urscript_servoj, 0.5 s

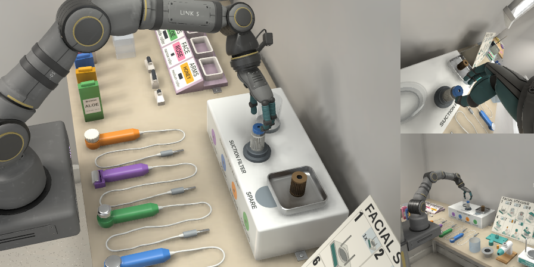R joints -24 46 -20 64 -24 73 96, 593 3 107, 0 0 -100, 18 -98 0, 41, tips 11 14 104, 18 66 106, 3 67 105. Torso joints 567. Base. Camera 248 -866 960, 17 70 -70, 97 -25 -1
servoj([-0.4113, 0.8037, -0.3574, 1.1152, -0.4140, 1.2674, 1.6818])
rq_move(127)
set_thumb([0.011, 0.014, 0.104])
set_index([0.018, 0.066, 0.106])
set_middle([0.003, 0.067, 0.105])
set_torso([0.567])
set_base([0.000, 0.000, 0.0000])

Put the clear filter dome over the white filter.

servoj([-0.3156, 0.5730, -0.1896, 1.4181, -0.4883, 0.7277, 1.0509])
rq_move(32)
set_thumb([0.012, -0.002, 0.104])
set_index([0.017, 0.080, 0.106])
set_middle([0.004, 0.081, 0.105])
set_base([0.000, 0.000, 0.0001])
